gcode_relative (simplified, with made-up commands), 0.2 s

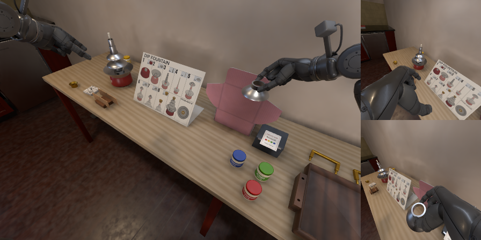R 558 -136 381, -3 66 -75, 100 4 0, 22, tips 16 21 124, 16 73 125, 6 45 63, -10 43 56, -22 42 51. L 539 439 442, 43 -51 -74, -73 -68 4, 49, tips 15 -2 124, 15 -90 126, 6 -44 74, -10 -40 66, -21 -39 60. Base. Head 11 45. Camera 71 23 662, 70 14 -70, 20 -98 0

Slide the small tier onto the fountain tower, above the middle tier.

T1 G91 G1 X-0.3 Y-0.4 Z0.1 A0.0 B0.0 C0.0 S6.7
T2 G91 G1 X-0.3 Y-0.4 Z0.3 A0.0 B0.0 C0.0 S49.1
M100 (base) -3.0 13.2 -0.1
